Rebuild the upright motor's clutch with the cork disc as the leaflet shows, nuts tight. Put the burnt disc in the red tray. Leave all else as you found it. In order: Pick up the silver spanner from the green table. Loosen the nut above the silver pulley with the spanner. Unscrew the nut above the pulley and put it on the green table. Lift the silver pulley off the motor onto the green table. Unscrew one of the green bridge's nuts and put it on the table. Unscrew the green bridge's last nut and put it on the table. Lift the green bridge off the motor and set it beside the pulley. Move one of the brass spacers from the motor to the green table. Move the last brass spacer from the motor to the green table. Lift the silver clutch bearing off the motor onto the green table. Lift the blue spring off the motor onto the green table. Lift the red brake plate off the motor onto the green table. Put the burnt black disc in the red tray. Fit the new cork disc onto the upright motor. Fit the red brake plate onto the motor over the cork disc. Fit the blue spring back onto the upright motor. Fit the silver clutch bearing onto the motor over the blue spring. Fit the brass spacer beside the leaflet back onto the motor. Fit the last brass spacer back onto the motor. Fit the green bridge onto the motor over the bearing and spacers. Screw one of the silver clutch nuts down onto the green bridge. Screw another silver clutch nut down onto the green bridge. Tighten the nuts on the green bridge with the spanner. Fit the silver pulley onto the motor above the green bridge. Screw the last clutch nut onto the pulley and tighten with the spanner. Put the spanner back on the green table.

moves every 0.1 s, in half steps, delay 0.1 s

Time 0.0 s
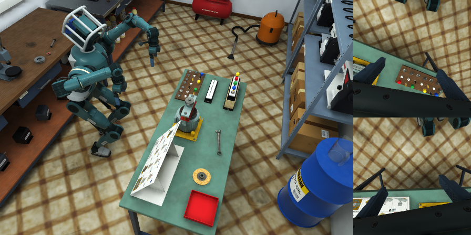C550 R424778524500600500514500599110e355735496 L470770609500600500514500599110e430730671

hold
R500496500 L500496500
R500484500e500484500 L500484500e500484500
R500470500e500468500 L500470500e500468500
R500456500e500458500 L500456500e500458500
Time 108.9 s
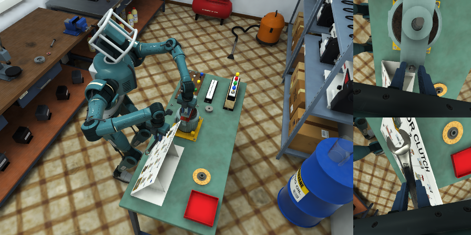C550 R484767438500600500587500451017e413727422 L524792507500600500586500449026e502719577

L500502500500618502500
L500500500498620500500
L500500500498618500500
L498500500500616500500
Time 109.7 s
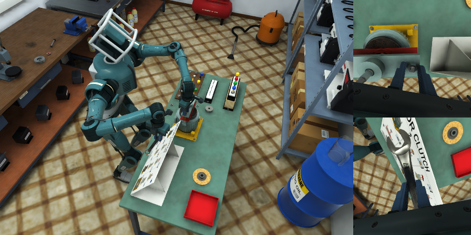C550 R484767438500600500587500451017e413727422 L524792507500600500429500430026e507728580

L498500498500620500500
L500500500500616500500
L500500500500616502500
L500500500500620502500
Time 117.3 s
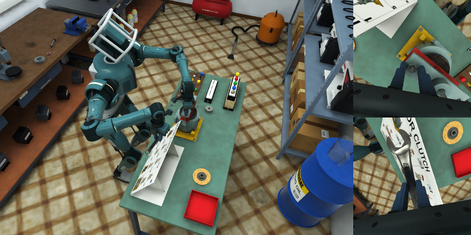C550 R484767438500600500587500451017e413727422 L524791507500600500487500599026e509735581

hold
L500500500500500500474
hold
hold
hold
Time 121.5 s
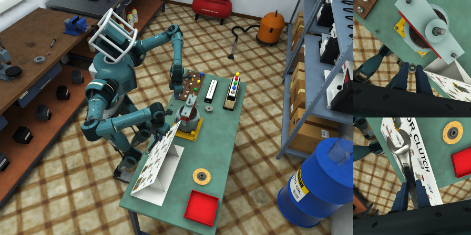C550 R484767438500600500587500451017e413727422 L507782532501600500513500401016e505713606

L473584582500610502500e510548568
L484592571500608502500e511556557
L492604565500610502500e511562547
L499610556500612500500
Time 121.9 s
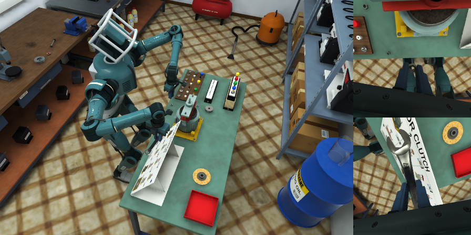C550 R484767438500600500587500451017e413727422 L501800550500600500437500422016e507723622

L503612546500610500500
L502618542500612500500
L504618536500608500500e508558506
L506608528498600500500e506556500
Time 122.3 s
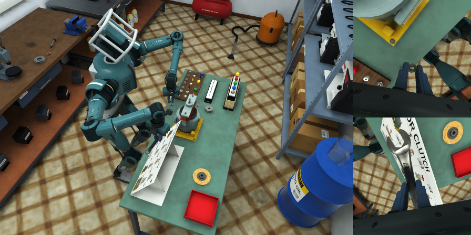C550 R484767438500600500587500451017e413727422 L501828561500600500400500504016e510741628

L503590520500582502500e504558504
L503566514500558500500e502546502
L502544508500530500500e500532500
L500530502500510500500e498530504
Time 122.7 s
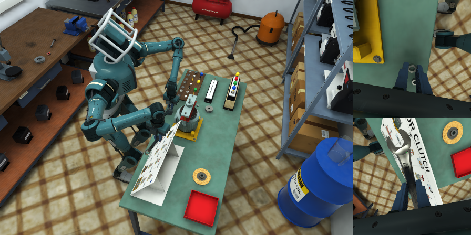C550 R484767438500600500587500451017e413727422 L502844565500600500414500552016e510749628

L500516500e498520504
Le500504500
L500502500
L500502500500500500500
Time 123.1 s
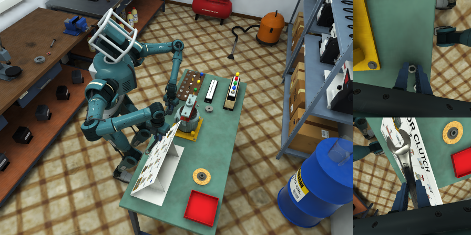C550 R484767438500600500587500451017e413727422 L502848565500600500417500556016e510753628

L500500500
hold
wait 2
L500500500500500500511
hold
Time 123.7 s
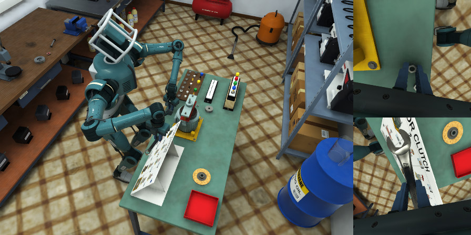C550 R484767438500600500587500451017e413727422 L502848565500600500417500556016e510753628

hold
hold
hold
L500484500
L500464498500498500500
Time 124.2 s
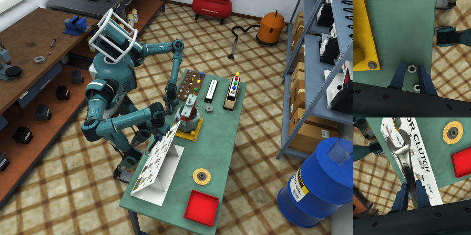C550 R484767438500600500587500451017e413727422 L502848565500600500417500556027e510753628

L509436485494476502500
L522410471486450507500
L528392460482434507500
L527384454480428505537e487454523
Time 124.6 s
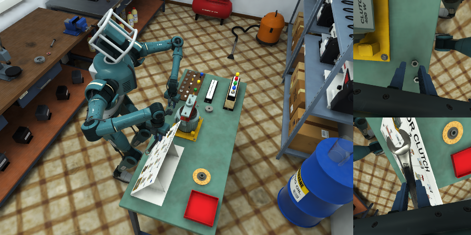C550 R484767438500600500587500451017e413727422 L504835562498600495408500540027e509748632

L526386455480428503500e489454513
L527384452480426499500e489450513
L526382455480426497500
L524384455482428495500
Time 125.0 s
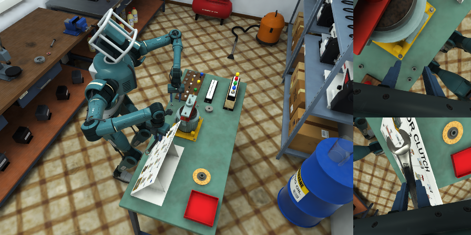C550 R484767438500600500587500451017e413727422 L510810553503598480401500487051e506737636

L527384450481428491500
L533390446483430489500
L545398439485432487500e499434440
L554408433487434487500
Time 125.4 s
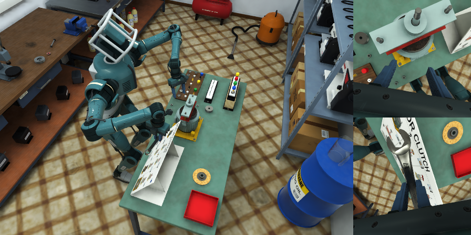C550 R484767438500600500587500451017e413727422 L516785542522594473421500439064e505726632

L564440432489432485500
L569480440491430482500
L550524461493450486500
L519554487498480492500
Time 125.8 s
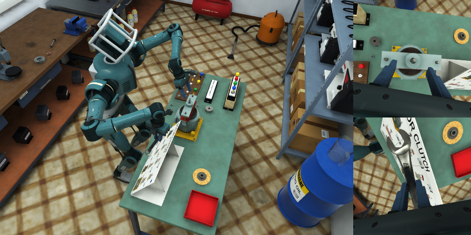C550 R484767438500600500587500451017e413728422 L529772528543588481460500408064e506716613

L504560502
L500548502
L500526500
L498512500
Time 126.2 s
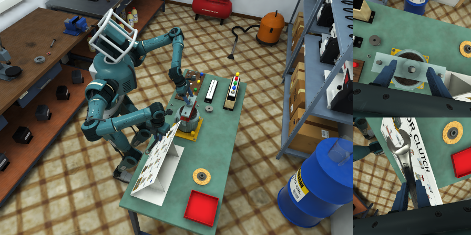C550 R484767438500600500587500451017e413728422 L531783527548586484469500405064e508720608

hold
hold
L500514500
L502530498e504508494
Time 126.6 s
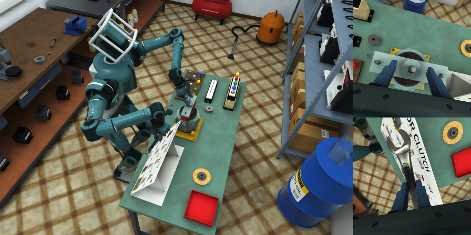C550 R484767438500600500587500451017e413728422 L531784526548586484469500405064e508721608

L502536498e506512492
L500530498e506512496
L500518500e504508498
L500506500e500502500
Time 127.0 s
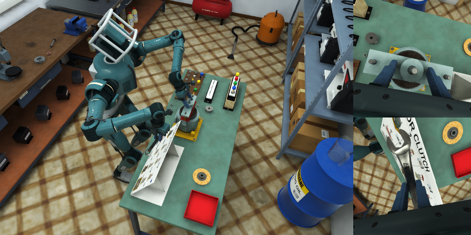C550 R484767438500600500587500451017e413727422 L531791526548587484469500405064e509723607

Le500500502
L500502500500502500460
L500502500500502500460
L500502502500500500460
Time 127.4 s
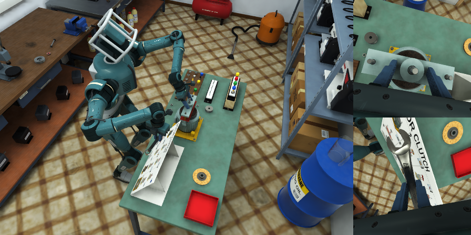C550 R484767438500600500587500451017e413727422 L531791526548586484468500405061e509723607

L500502502500500500460
L500502500500500502460
L500502500502500502490
L500502500500500500490
